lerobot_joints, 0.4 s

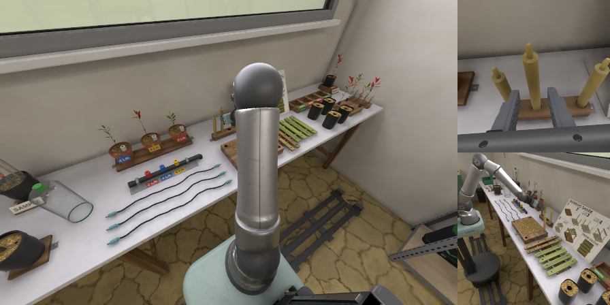R joints 27 28 -7 108 104 29 57, 633 -265 160, 82 -1 -57, -1 -100 0, 35. Torso joints 470. Base. Camera 0 108 661, 58 -36 -73, -53 -85 0
{"j1.pos": 26.8, "j2.pos": 27.7, "j3.pos": -7.4, "j4.pos": 108.2, "j5.pos": 103.7, "j6.pos": 29.4, "j7.pos": 57.0, "grip.pos": 32, "t1.pos": 469.5, "forward.pos": 0.0, "left.pos": 0.0, "turn_left.pos": 0.0}

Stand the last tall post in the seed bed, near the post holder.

{"j1.pos": 25.9, "j2.pos": 32.4, "j3.pos": -6.9, "j4.pos": 104.8, "j5.pos": 107.3, "j6.pos": 28.9, "j7.pos": 54.4, "grip.pos": 32, "t1.pos": 469.5, "forward.pos": 0.0, "left.pos": 0.0, "turn_left.pos": 0.0}
